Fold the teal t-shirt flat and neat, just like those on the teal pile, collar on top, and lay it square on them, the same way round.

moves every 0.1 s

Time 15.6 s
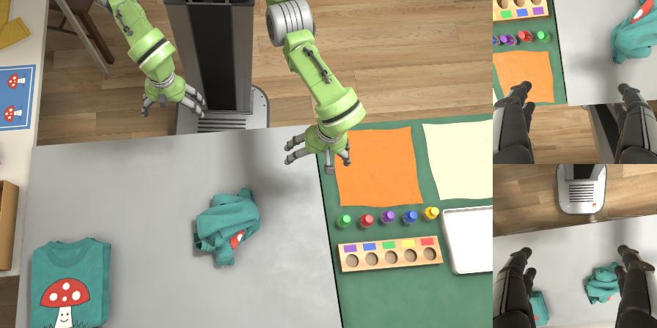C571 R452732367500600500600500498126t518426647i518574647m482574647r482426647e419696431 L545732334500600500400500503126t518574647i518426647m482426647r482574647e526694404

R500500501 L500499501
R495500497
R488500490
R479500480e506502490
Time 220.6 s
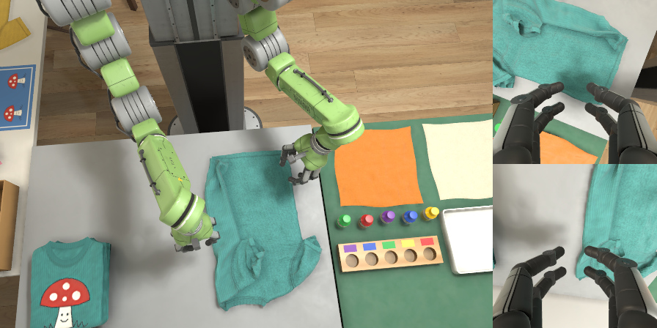C571 R469755284501600491595501530029t518477647i518522646m482522647r482478647e434714356 L533760333465593488455494589033t518525647i518475646m482476647r482525647e512717403

Le502510496
R499499501 L498499501501500500500t500501500i500499500m500499500r500501500
L493499503501498499500
L484500507502494499500
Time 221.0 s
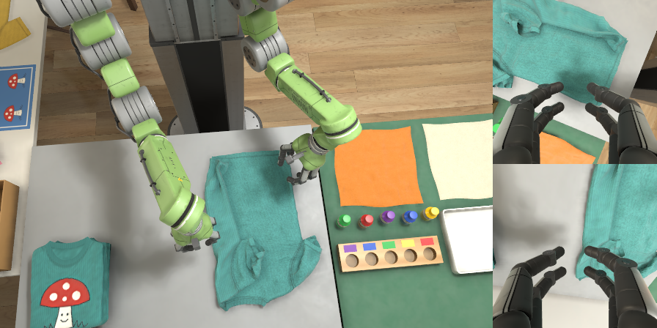C571 R469755284501600491595502530029t518477647i518522646m482522647r482478647e434714356 L531760334466593488452494588034t518525647i518475646m482475647r482525647e512719403

L475500510503490498500m500499500
L468500511504488497500
L499499501500500500500
hold
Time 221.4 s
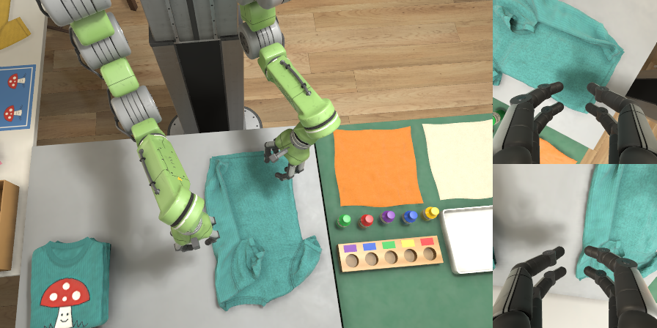C571 R469755285501600491595501530029t518477647i518522646m482522647r482478647e434714356 L523760337470595488443492582035t518526647i518475646m482474647r482526647e509718412

hold
L516499495498506502500
hold
hold
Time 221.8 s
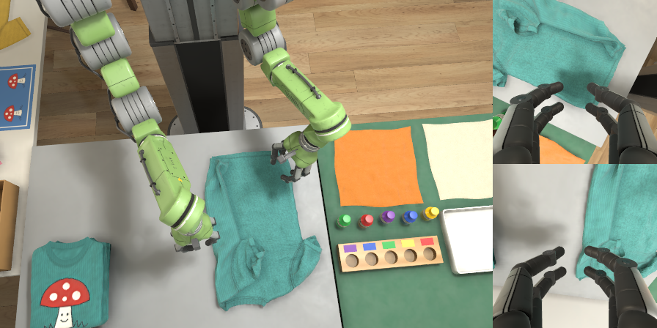C571 R469755284501600491595502530029t518477647i518522646m482522647r482478647e434714356 L527760335467594488448492585035t518526647i518475646m482474647r482526647e510718408

L497501502500499499500
L494502503500497499500
L491504504501494498500
L488507504502492498500
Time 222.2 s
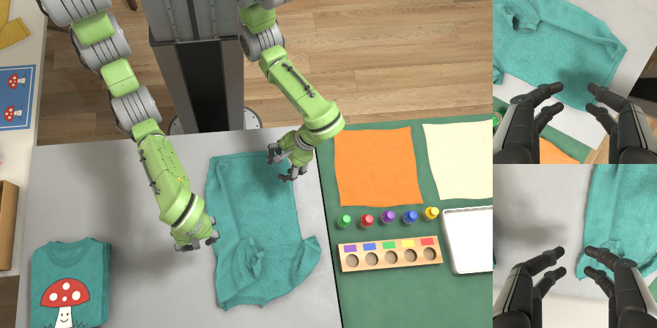C571 R469755284501600491595501530029t518477647i518522646m482522647r482478647e434714356 L524761336470595488442492581035t518526647i518475646m482474647r482526647e509718410

L500500501500500500500
L505496499
hold
hold
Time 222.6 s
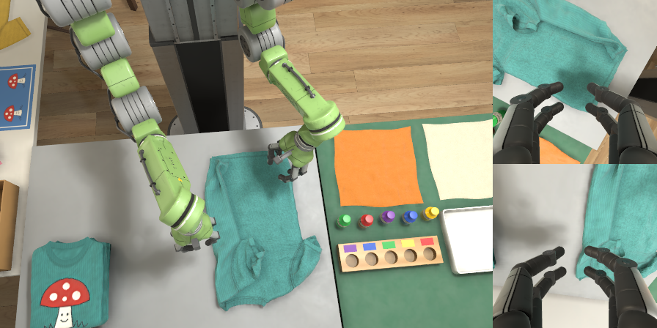C571 R469755284501600491595502530029t518477647i518522646m482522647r482478647e434714356 L525761336469594488444492582035t518526647i518475646m482474647r482526647e509718410

hold
Lt500499500m500501500r500499500
Lt500495500i500505500m500505500r500495500
hold
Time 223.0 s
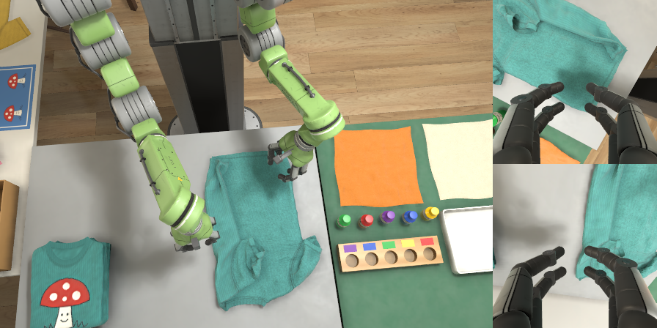C571 R469755284501600491595501530029t518477647i518522646m482522647r482478647e434714356 L525761336469594488444492582032t518524647i518475646m482475647r482524647e509718410

Lt500495500m500505500r500495500
Lt500495500i500505500m500505500r500495500
Lt500495500m500505500r500495500
Lt500495500i500505500m500505500r500495500
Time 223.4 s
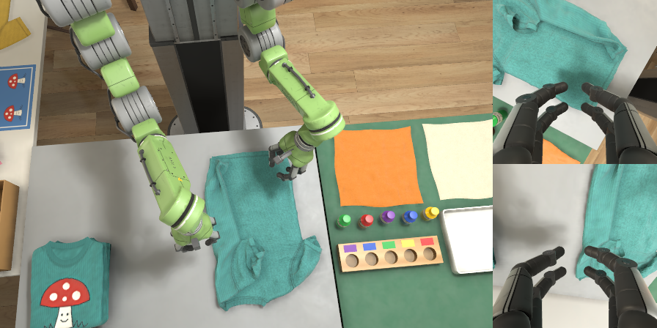C571 R469755284501600491595502530029t518477647i518522646m482522647r482478647e434714356 L525761336469594488444492582018t518516647i518482646m482482647r482517647e509718410

Lt500495500i500505500m500506500r500495500
Lt500495500i500505500m500506500r500495500
Lt500495500i500505500m500506500r500495500
Lt500495500i500505500m500506500r500495500
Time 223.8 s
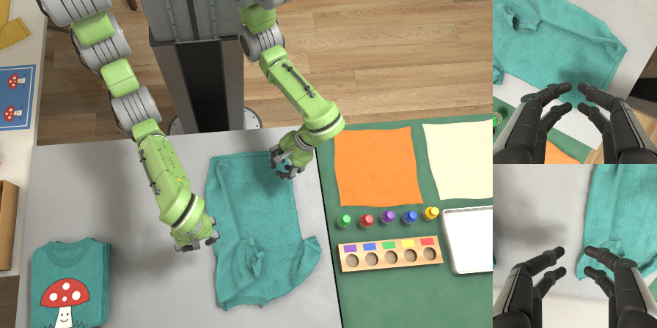C571 R469755284501600491595501530029t518477647i518522646m482522647r482478647e434714356 L525761336469594488444492582006t518510647i518488647m482489647r482512647e509718410

Lt500495500i500505500m500506500r500494500
Lt500495500i500505500m500506500r500494500
Li500505500r500495500
Lt500499499i500501499m500502499r500498499
Lt500490495i500514494m500515493r500485493
Lt500488494i500516492m500518491r500482491
Lt500486494i500519491m500520490r500480490
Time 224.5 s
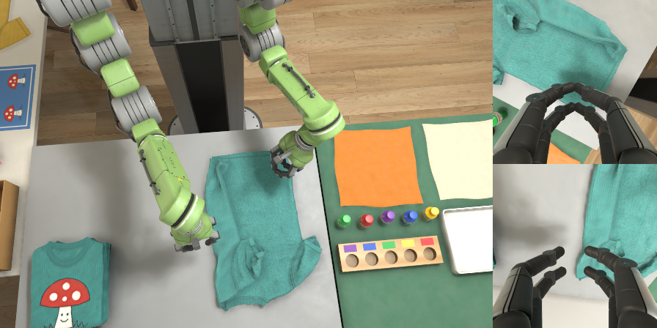C571 R469755284501600491595501530029t518477647i518522646m482522647r482478647e434714356 L525761336469594488444492582000t518504646i518493646m482495647r482506647e509718410

Lt500494498i500508497m500509496r500491496
Lt500498499i500504499m500505498r500495498
Li500504498r500496497
Lt500498498m500505497r500495497
Li500504498
Lr500495498
hold
Lm500504498
hold
Lr500496498
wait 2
Li500503498
Lt500498499
L496499502500499500500t500499499i500502499m500502499r500498499
L490499504501496499500t500508500i500494500m500493500r500507500
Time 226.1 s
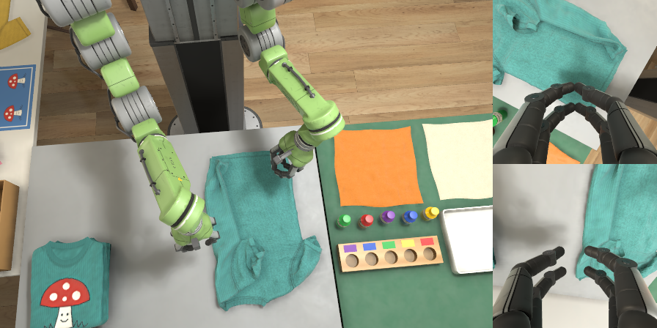C571 R469755284501600491595501530029t518477647i518522646m482522647r482478647e434714356 L525761336469594488443492582000t518505646i518492646m482494646r482507646e509718411

L482500507503493498500t500518501i500484501m500482501r500517501
L474501509504489497500t500520501i500481501m500479501r500520501
L500500501500500500500m500484500
Li500493500m500492500r500507500
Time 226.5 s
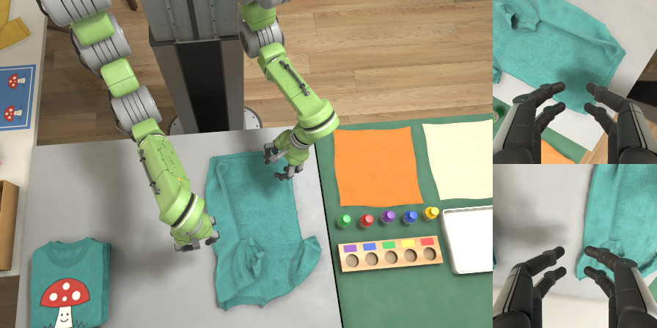C571 R469755284501600491595501530029t518477647i518522646m482522647r482478647e434714356 L523761336471595488441492580034t518525647i518475647m482475647r482525647e509718412

Li500498500m500498500
hold
Lt500499500r500499500
L500499499
L501499490i500501500m500501500
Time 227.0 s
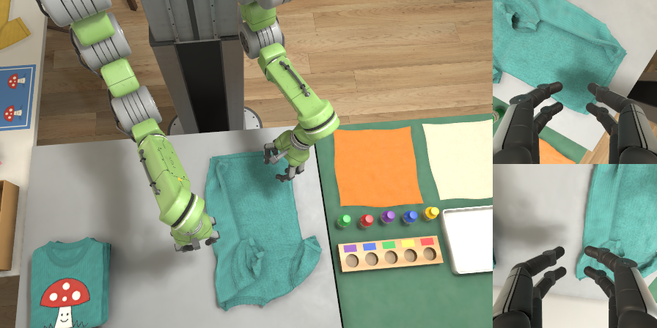C571 R469755284501600491595501530029t518477647i518522646m482522647r482478647e434714356 L523761336471595488440492580037t518526647i518473647m482473647r482527647e509718412

L503499479
L504499469
L503500465
L502499471500499500500
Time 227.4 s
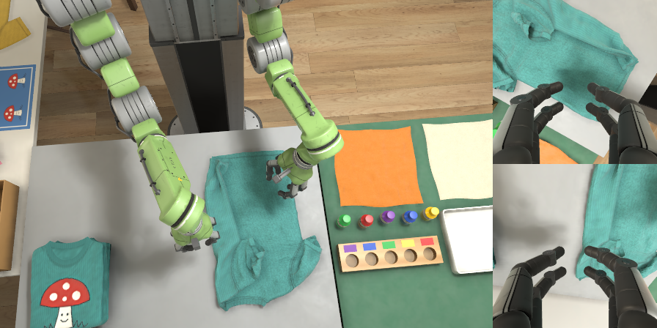C571 R469755284501600491595502530029t518477647i518522646m482522647r482478647e434714356 L524761322470595488441491580036t518526647i518474647m482474647r482526647e515719401

L499499481500497499500
L494500493503493497500
L487502501505489496500
L480504503506487495500
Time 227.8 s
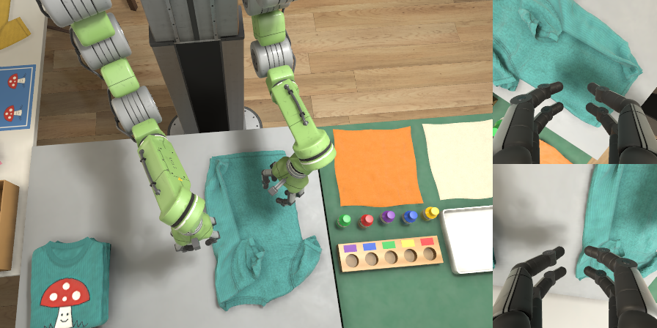C571 R469755284501600491595502530029t518477647i518522646m482522647r482478647e434714356 L521762319476597490431490572036t518526647i518474647m482474647r482526647e516719398

L475506503506487495500
L471507503507487496500
L469508504507487496500
L470507505506487496500e502500499
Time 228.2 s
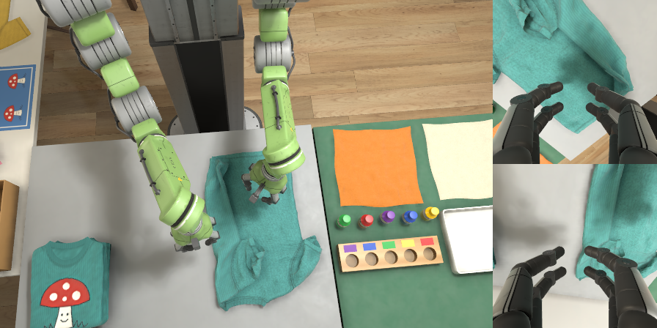C571 R469755284501600491595502530029t518477647i518522646m482522647r482478647e434714356 L509765321484599496418489556036t518526647i518474647m482474647r482526647e517718399

L471507506505486496500e502501499
L472506509504485497500e502500502
L471505511502485497500e503500505
L471505514501485497500
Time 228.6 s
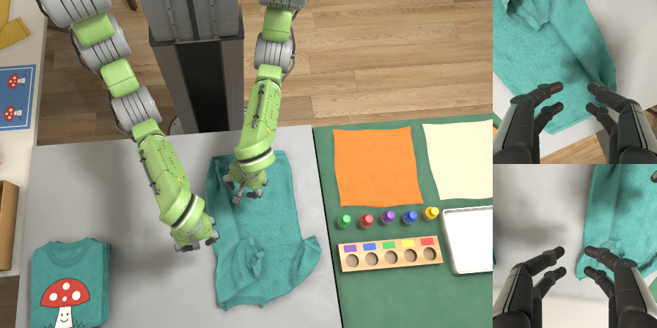C571 R469755284501600491595502530029t518477647i518522646m482522647r482478647e434714356 L497768324490600498407491536036t518526647i518474647m482474647r482526647e518718400

L471505517501485497500
L472506519502485498500
L474507520502485498500
L478508521501485497500
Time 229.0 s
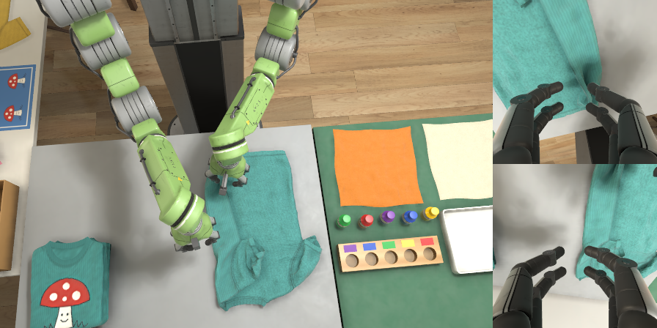C571 R469755284501600491595501530029t518477647i518522646m482522647r482478647e434714356 L486771332495600499401495515036t518526647i518474647m482474647r482526647e520717402

L482510522501485497500
L486513525501487498500
L488515526501488498500
L492513522501491498500
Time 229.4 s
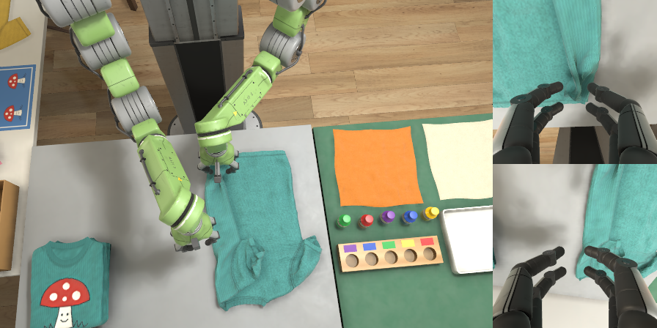C571 R469755284501600491595501530029t518477647i518522646m482522647r482478647e434714356 L480776342500600500400500496036t518526647i518474647m482474647r482526647e524716405

L496510516500494499500
L498505509500497500500
hold
hold
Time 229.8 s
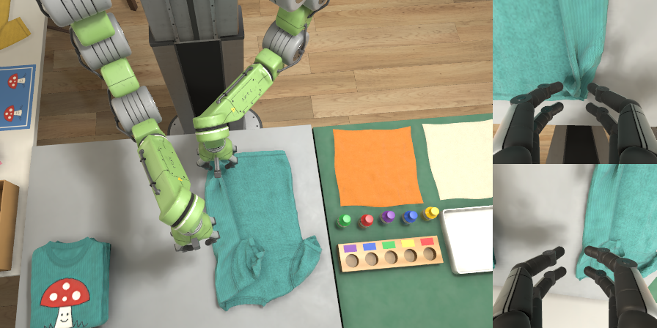C571 R469755284501600491595501530029t518477647i518522646m482522647r482478647e434714356 L479778345500600500400500492036t518526647i518474647m482474647r482526647e526716407

L500500500
L500503500500501500500
L499506500500503500500
L499509499500505500500
